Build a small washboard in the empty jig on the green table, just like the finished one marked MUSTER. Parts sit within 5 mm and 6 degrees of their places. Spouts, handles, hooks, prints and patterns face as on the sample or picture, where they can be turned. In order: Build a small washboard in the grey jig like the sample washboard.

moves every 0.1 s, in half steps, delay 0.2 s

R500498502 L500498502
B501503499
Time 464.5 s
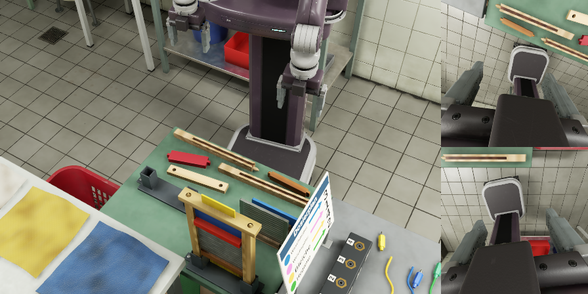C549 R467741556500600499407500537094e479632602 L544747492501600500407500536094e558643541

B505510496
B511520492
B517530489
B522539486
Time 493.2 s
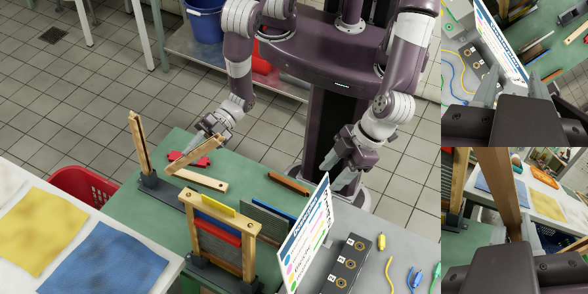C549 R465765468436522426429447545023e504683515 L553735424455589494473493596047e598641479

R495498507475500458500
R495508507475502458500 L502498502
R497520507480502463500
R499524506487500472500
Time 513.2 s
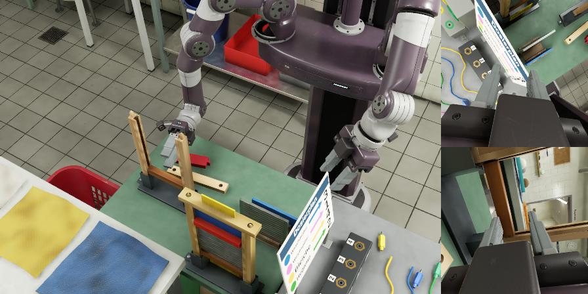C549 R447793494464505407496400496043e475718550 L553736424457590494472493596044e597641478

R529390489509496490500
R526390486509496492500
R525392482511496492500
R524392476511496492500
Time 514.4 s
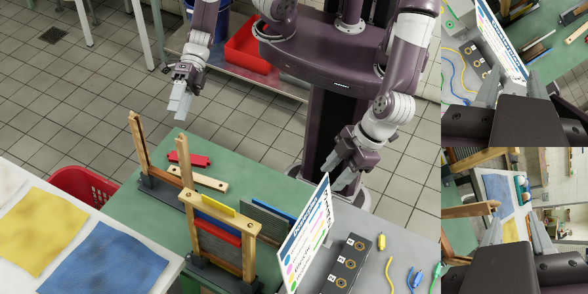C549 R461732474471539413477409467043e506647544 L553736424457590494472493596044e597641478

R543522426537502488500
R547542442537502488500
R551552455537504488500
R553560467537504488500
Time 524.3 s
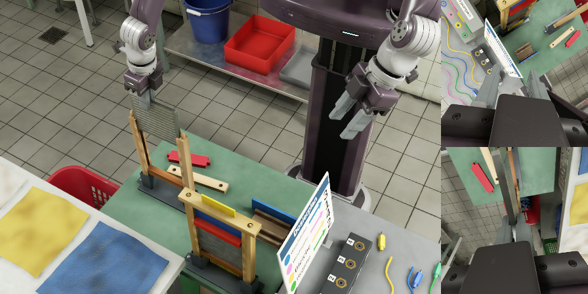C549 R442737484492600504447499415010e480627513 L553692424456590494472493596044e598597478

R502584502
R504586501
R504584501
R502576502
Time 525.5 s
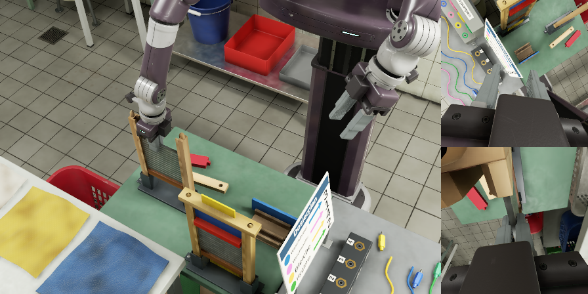C549 R442772484491600504447499415010e474656507 L553692424456590494472493596044e598597478

hold
hold
hold
hold
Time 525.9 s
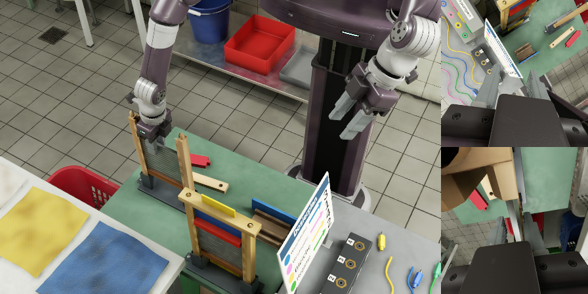C549 R442773484492600504447499415029e474656507 L553692423457590494472493596044e598597478

hold
hold
R502464502500500500524
R502428502
R500402502
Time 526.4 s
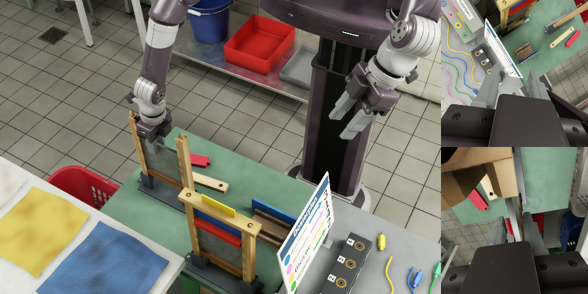C549 R443772484492600504447499416029e474654508 L553692424456590494472493596044e598597478

R503392504
R504386512
R509394527499498496500
R520430558499494492500
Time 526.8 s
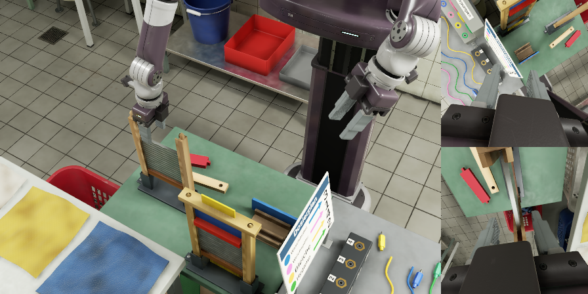C549 R443749485492600503447498415053e477635511 L553692424456590494472493596044e598597478

R532474582500490490500
R534524586502490488500
R529564574502490489500
R521590553501490492500
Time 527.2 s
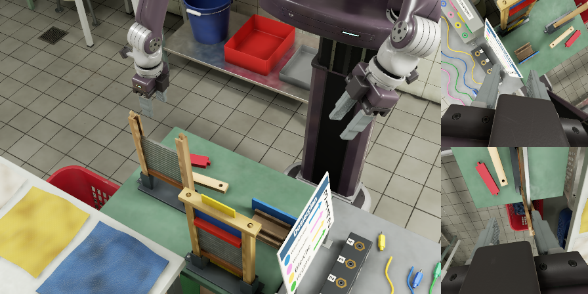C549 R447741497496600503451501413053e477625519 L553692424456590494472493596044e598597478

R514600538499488494500
R509604529499490496500
R508606523500490498500
R508608521498490500500
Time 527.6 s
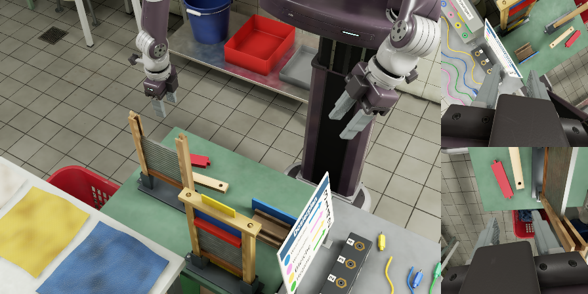C549 R450760507502600503458504409053e469640520 L553692423457590494472493596044e597597478

R508606521496490503500
R510606521496492503500
R510606521496492503500e489602506 Le500500498
R509606519496490503500
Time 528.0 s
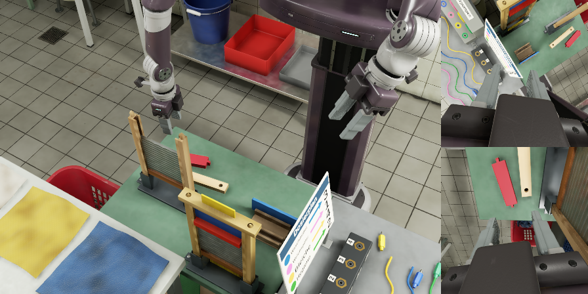C549 R452784512503600502465503407053e465662520 L553692424456590494472493596044e598597478

R511604520497490505500
R511586518497492505500
R511566514497494505500
R505534507
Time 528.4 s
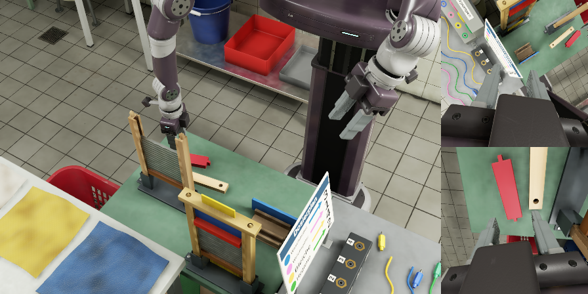C549 R454806516502600501471501404053e465682523 L553692424457590494472493596044e598597478

hold
hold
hold
R500520500
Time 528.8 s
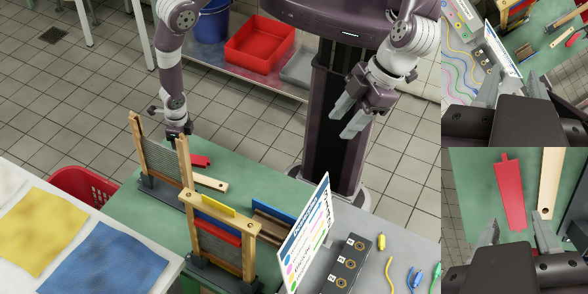C549 R455813518501600500473500404053e466687524 L553692424456590494472493596044e597597478

R498544500498500502500
R498554502
R500548502
R500538500
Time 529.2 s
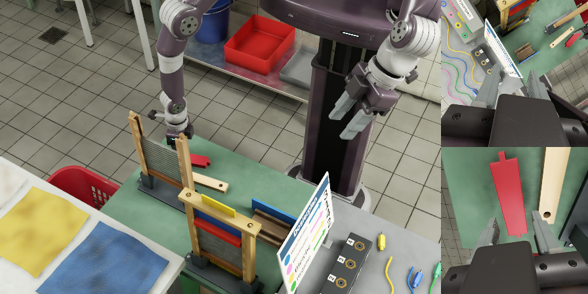C549 R454821517500600499473499404053e469695526 L553692424456590494472493596044e597597478

R502528500
R502514500
hold
hold
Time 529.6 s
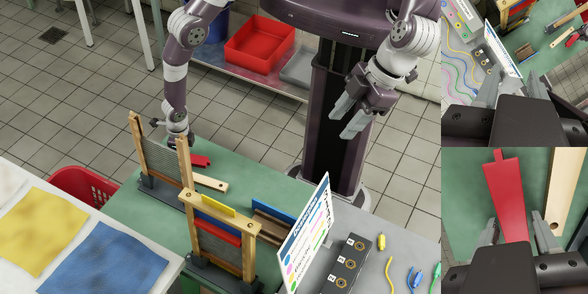C549 R454827517500600499473499404053e472703528 L553692424457590494472493596044e597597478

hold
hold
hold
R502498502
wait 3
R502498502500500500460
R502498502500500500460
R502498502500500500460
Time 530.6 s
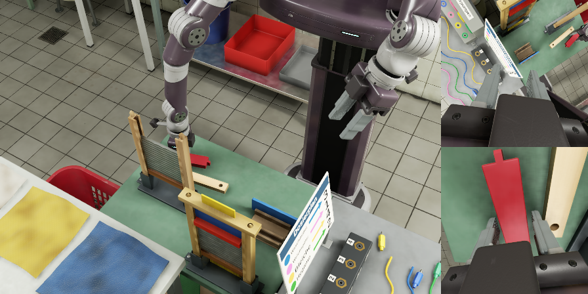C549 R454827517500600499473499404050e472703528 L553692424457590494472493596044e597597478

R500498500500500502490
R500498500500500502490
R502500500500500500490
R502500502
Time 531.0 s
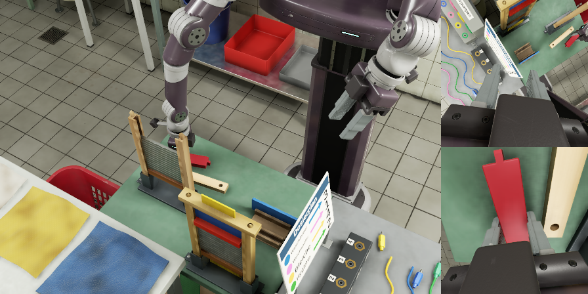C549 R454827517499600499473499404038e472702528 L553692424456590494472493596044e597597478

hold
hold
hold
hold
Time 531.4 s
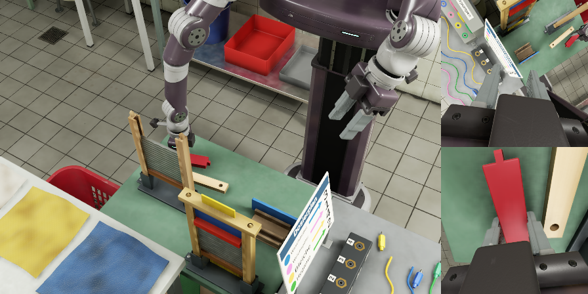C549 R454827517500600499473499404038e472703528 L553692424456590494472493596044e597597478

R500464500
R497428496500502500500
R492400489502504498500
R493392485503508495500
R493384481503510495500
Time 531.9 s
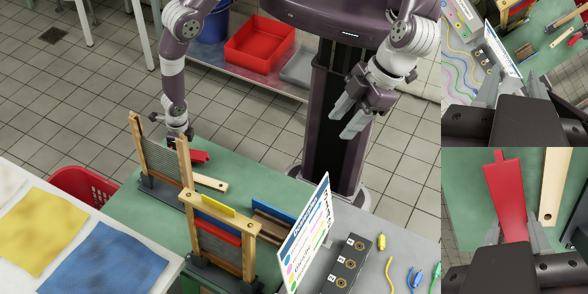C549 R454815517500600499472499404038e467689524 L553692424457590494472493596044e597597478

R495386483503510495500
R493386483503508495500
R495386483503508495500
R497384480502510498500
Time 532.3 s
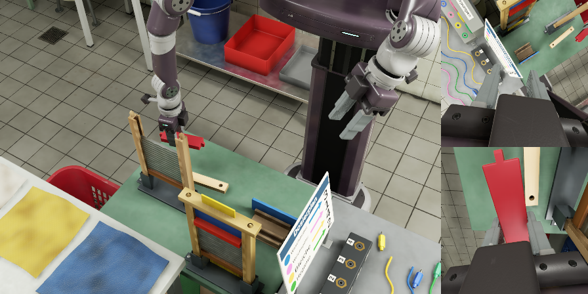C549 R452789512502600501465502407038e465666520 L553692424457590494472493596044e597597478

R497386480502510498500
R494388479502510498500
R494388475502510500500
R493388471502510500500
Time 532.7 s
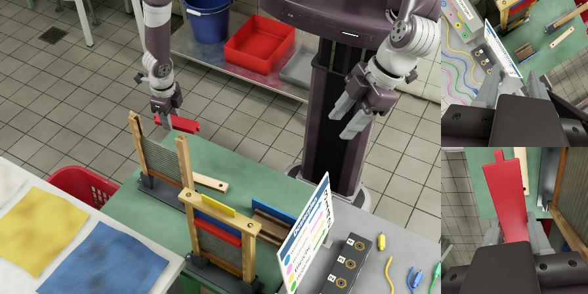C549 R451768508503600502459503409038e468645520 L553692424457590494472493596044e597597478

R492390467500510500500
R489394457500510500500
R483402448498510502500
R474420429497510505500
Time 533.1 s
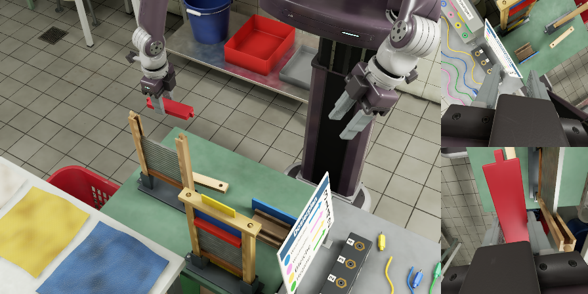C549 R449746501503600502452503412038e475627520 L553692424457590494472493596044e597597478

R471448420497508505500
R477494437
R486528464498502500500
R493528485496502501500
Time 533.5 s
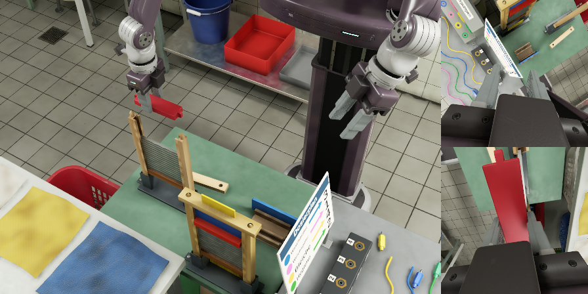C549 R444735486500600501448501415038e478625516 L553692423456590494472493596044e597597478

hold
R503498504
hold
hold
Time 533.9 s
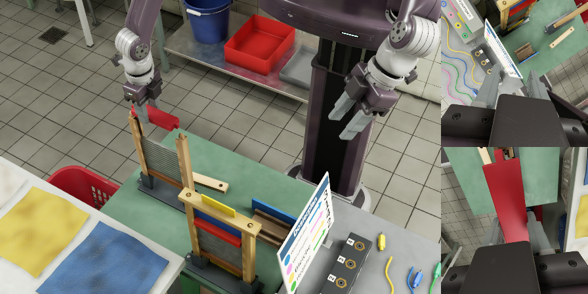C549 R443739484500600500447500415038e477629515 L553692424457590494472493596044e598597478

hold
hold
R500498500
hold
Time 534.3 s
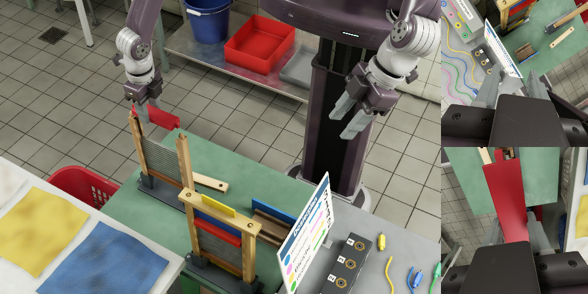C549 R443739484500600500447500415038e477629515 L553692423457590494472493596044e597597478

hold
hold
hold
R502516502
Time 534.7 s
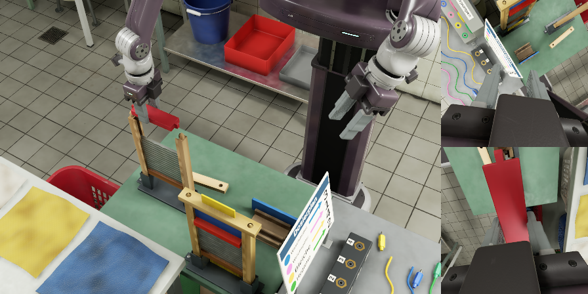C549 R443739484500600500447500415038e477629515 L553692424456590494472493596044e598597478

R502534500
R500538500
R498532500498502502500
R500530502
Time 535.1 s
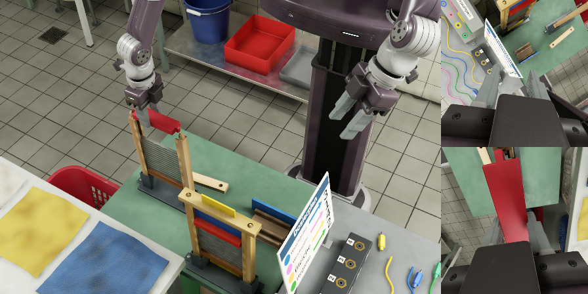C549 R442745484501600500447500415038e476634513 L553692424456590494472493596044e598597478

R505532503
R502546502
R502562502
R502560502
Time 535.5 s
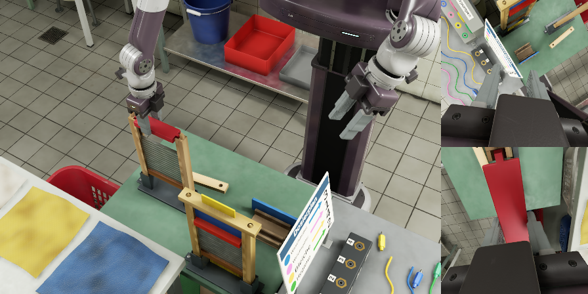C549 R442753484500600499446500416038e474640512 L553692424456590494472493596044e598597478

R502548502
R502536502
R502524502
R502510502
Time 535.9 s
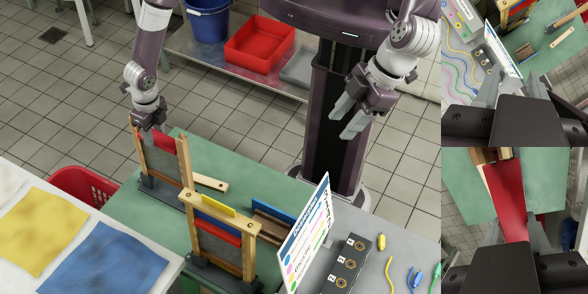C549 R442765484500600499446499416038e472649510 L553692423457590494472493596044e598597478

R502502502
hold
hold
R502502502500500500522
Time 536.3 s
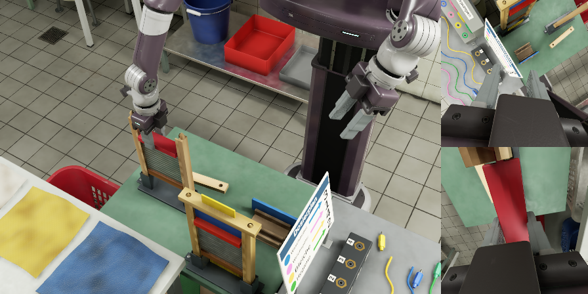C549 R442766484500600499446499416038e472651510 L553692424456590494472493596044e597597478

hold
R503502504
hold
hold
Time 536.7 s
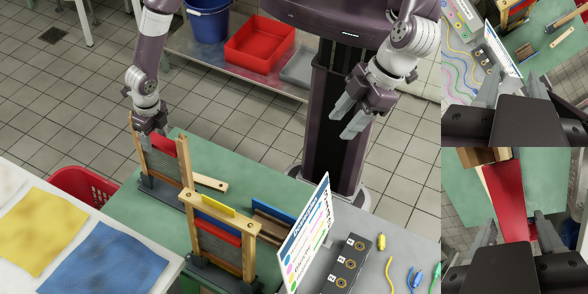C549 R442767484500600499446499416060e472651510 L553692423457590494472493596044e597597478

hold
hold
hold
R502466502500500500497
R502432500
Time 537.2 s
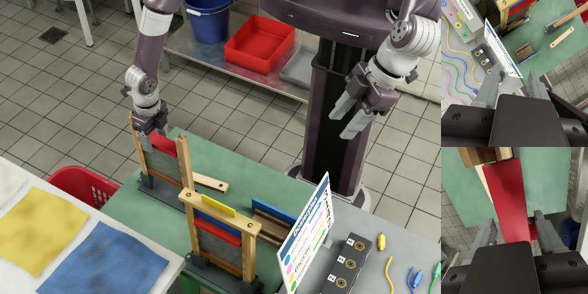C549 R442766484500600499446499416060e472651510 L553692424456590494472493596044e598597478

R508408497
R519402493502498500500
R537404480
R555418467504498497500
